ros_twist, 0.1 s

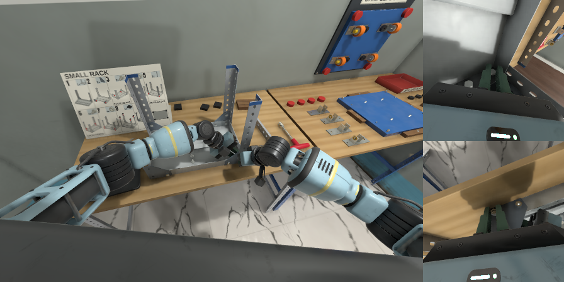R 514 -96 24, 37 29 -88, -28 94 19, 12. L 545 -78 23, -2 -74 -68, 20 -67 72, 12. Base. Head 5 49. Camera 142 6 575, 66 5 -75, 8 -100 0

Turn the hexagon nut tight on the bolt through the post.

right_twist: {linear: {x: 0.002, y: -0.010, z: 0.009}, angular: {x: 0.80, y: 0.23, z: -0.02}}
right_gripper: {position: 0.000}
left_twist: {linear: {x: 0.000, y: 0.000, z: 0.000}, angular: {x: 0.00, y: 0.00, z: 0.00}}
left_gripper: {position: 0.000}
cmd_vel: {linear: {x: 0.000, y: 0.000}, angular: {z: 0.00}}
head: {pan: 0.00, tilt: 0.00}
